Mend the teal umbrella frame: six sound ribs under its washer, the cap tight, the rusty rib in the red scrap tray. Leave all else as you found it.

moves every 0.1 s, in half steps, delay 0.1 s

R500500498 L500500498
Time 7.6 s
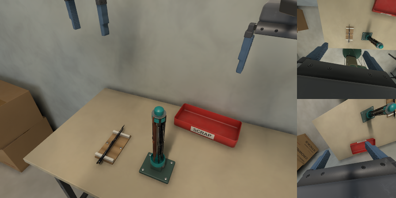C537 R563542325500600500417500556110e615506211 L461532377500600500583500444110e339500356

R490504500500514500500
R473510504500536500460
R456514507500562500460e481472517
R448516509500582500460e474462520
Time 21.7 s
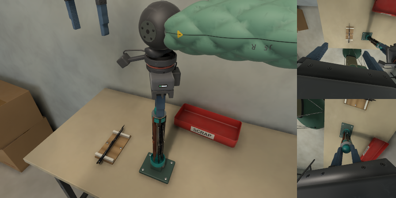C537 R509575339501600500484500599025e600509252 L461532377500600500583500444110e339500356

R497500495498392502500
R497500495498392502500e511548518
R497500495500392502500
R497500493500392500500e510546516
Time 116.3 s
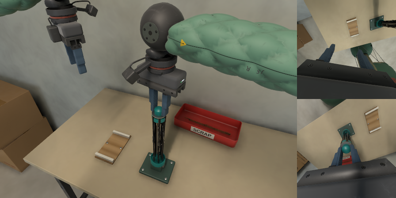C537 R509576339500600500433500574024e605531259 L449556368500600500560500420070e327529364

R498500498500608500500
R496500497500608500500
R496500499500610500500e489460492
R496500499500608500500
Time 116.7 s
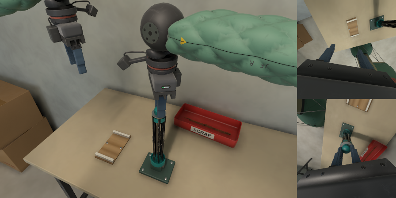C537 R509576339500600500506500600024e604522256 L449556368500600500560500420070e327529364

R496500499500610500500
R498500502500608500500e485458491
R498500502500610500500
R498500502500608500500
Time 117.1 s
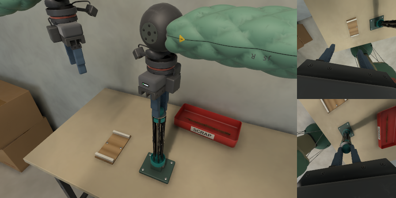C537 R509576339500600500568500573024e602516254 L449556368500600500560500420070e327529364

R500500498500500500500e500502502
hold
hold
hold
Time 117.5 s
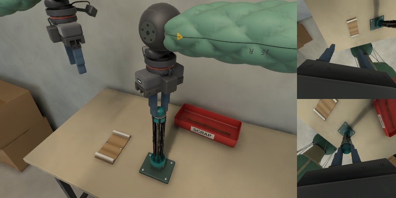C537 R509576339500600499582500557025e601513254 L449556368500600500560500420070e326529364

hold
R501500496502502500500
R503500496502518500500
R503500496500536500500
R501500496500548500500
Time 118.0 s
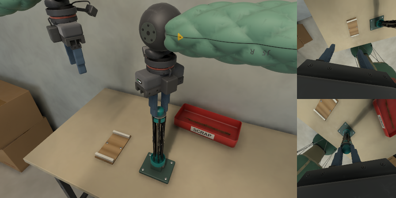C537 R509576339500600500586500551025e601512253 L449556368500600500560500420070e327529364

R500500498500548500500
R500500498500532500500
hold
hold
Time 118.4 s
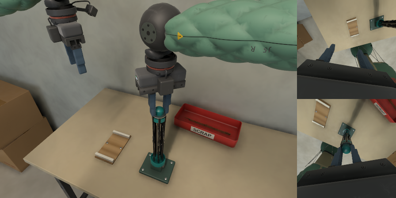C537 R509576339500600499596500529026e600510252 L449556368500600500560500420070e327529364

R502500498500502500520
hold
hold
hold
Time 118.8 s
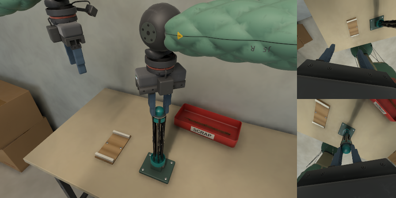C537 R509576339500600499596500527046e600510252 L449556368500600500560500420070e327529364

hold
hold
R501496496
R501476496
R503452492502500500524e494478487
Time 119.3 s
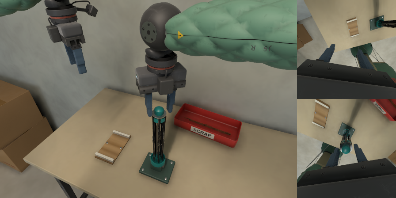C537 R509575339500600499596500527046e600510252 L449556368500600500560500420070e327529364

R522438475502496500500
R544438455500488500500
R566450434500474500500
R578460422500462500500e554520410
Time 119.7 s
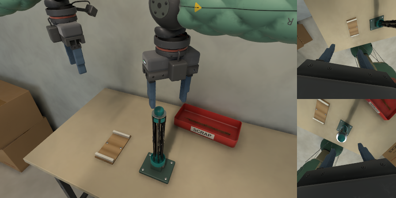C537 R518561331500600500593500536070e605507240 L449556368500600500560500420070e327529364

R583470415500456500500e555528400
R582478412500452500500e554536397
R584486411500452500500e552546395
R586492413500458500500e546548396
